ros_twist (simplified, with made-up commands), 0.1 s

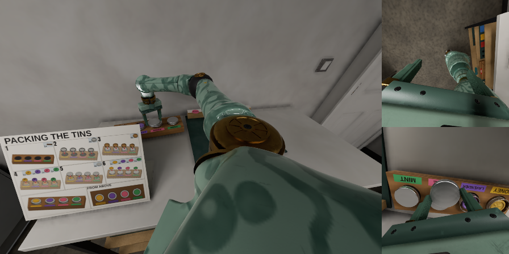R 488 -559 105, 0 1 -100, 56 83 1, 70. L 361 310 329, 0 0 -100, 0 -100 0, 110. Base. Head -70 39. Camera 86 -80 536, 27 -73 -63, -94 -34 0

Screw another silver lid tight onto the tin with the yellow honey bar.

right_twist: {linear: {x: 0.013, y: 0.010, z: -0.008}, angular: {x: 0.01, y: -0.04, z: 0.07}}
right_gripper: {position: 0.060}
left_twist: {linear: {x: 0.000, y: 0.000, z: 0.000}, angular: {x: 0.00, y: 0.00, z: 0.00}}
left_gripper: {position: 0.110}
cmd_vel: {linear: {x: 0.000, y: 0.000}, angular: {z: 0.00}}
head: {pan: 0.00, tilt: 0.00}
